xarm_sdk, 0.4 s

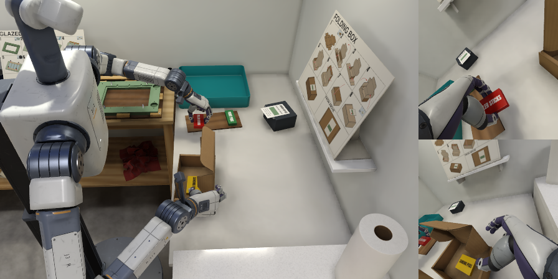R 423 -92 977, 3 82 -57, 99 -8 -7, 67, tips 15 6 125, 24 88 125, 7 88 126, -10 40 66, -22 39 59. L 458 357 900, -6 1 -100, -99 8 6, 40, tips 15 -18 124, 24 -73 126, 6 -73 125, -10 -42 56, -22 -42 51. Base. Camera 328 -779 1854, 11 72 -68, 99 -15 1
right.set_servo_cartesian([422.9, -91.8, 977.5, -173.1, -54.7, 79.6])
right.set_gripper_position(597)
right.move_thumb(15.1, 5.6, 124.5)
right.move_index(23.7, 87.8, 125.4)
right.move_middle(6.7, 88.2, 125.6)
right.move_ring(-9.5, 40.4, 65.8)
right.move_little(-21.7, 39.1, 59.4)
left.set_servo_cartesian([458.2, 357.2, 900.0, 176.5, 0.3, -94.6])
left.set_gripper_position(356)
left.move_thumb(15.1, -17.7, 124.4)
left.move_index(23.6, -72.7, 125.5)
left.move_middle(6.2, -73.0, 125.2)
left.move_ring(-10.2, -42.1, 56.4)
left.move_little(-21.9, -41.7, 50.8)
base.move(0.0, 0.0, 0.0)

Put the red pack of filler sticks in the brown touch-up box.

right.set_servo_cartesian([423.0, -91.7, 977.4, -173.1, -54.7, 79.6])
right.set_gripper_position(595)
right.move_thumb(15.2, 5.8, 124.6)
right.move_index(24.0, 88.3, 125.0)
right.move_ring(-9.6, 40.5, 65.4)
right.move_little(-21.5, 39.0, 58.7)
left.set_servo_cartesian([382.8, 256.6, 909.6, 172.3, 0.1, -99.8])
left.set_gripper_position(228)
left.move_thumb(16.4, -29.2, 122.5)
left.move_index(23.6, -67.1, 124.7)
left.move_middle(5.9, -67.1, 124.1)
left.move_ring(-10.6, -41.8, 56.8)
left.move_little(-21.5, -41.7, 50.6)
base.move(0.0, 0.1, 0.0)
